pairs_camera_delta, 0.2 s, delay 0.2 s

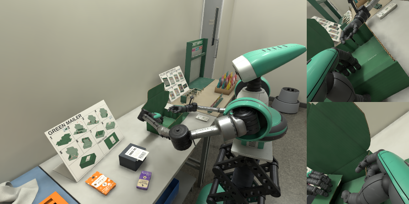R 151 83 1409, -58 41 -70, -82 -27 51, 29, tips 26 16 124, 18 78 126, 6 43 73, -10 41 65, -22 39 59. L 38 168 1258, 17 75 63, -53 61 -59, 55, tips 15 -11 124, 21 -80 125, 4 -80 125, -13 -79 122, -27 -82 109. Base. Camera 758, -1 -90 -43

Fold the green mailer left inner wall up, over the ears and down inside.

R: position x=+0 y=+11 z=+6 rotation rx=-0.5 ry=+0.1 rz=-0.2 grip=+6 thumb thumb_x=-11 thumb_y=-4 thumb_z=+0 index index_x=-3 index_y=+4 index_z=+0 middle middle_x=+0 middle_y=+0 middle_z=-1 ring ring_x=+0 ring_y=+0 ring_z=+0 little little_x=+0 little_y=+0 little_z=+0 | L: position x=+0 y=+3 z=+4 rotation rx=-0.8 ry=-0.1 rz=+0.1 grip=-16 thumb thumb_x=+0 thumb_y=-10 thumb_z=-1 index index_x=+0 index_y=+3 index_z=+0 middle middle_x=+0 middle_y=+2 middle_z=+0 ring ring_x=+0 ring_y=+5 ring_z=+0 little little_x=+0 little_y=+5 little_z=+0 | base forward=+0 left=+0 turn_left=+0.0
